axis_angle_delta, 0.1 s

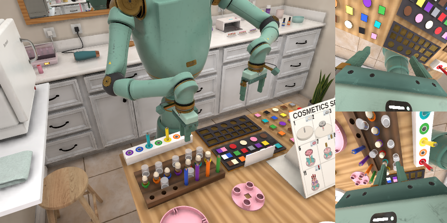R 414 -248 157, -1 0 -100, -98 17 1, 26. L 377 162 171, -1 0 -100, 0 -100 0, 110. Base. Camera 951 -650 713, -71 44 -55, 56 83 -6

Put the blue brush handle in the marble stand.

right position: 4.1 -3.1 0.0; rotation: -0.34 -0.94 -0.08 0.5
left position: 0.0 0.0 0.0
base: 0.0 0.0 0.0
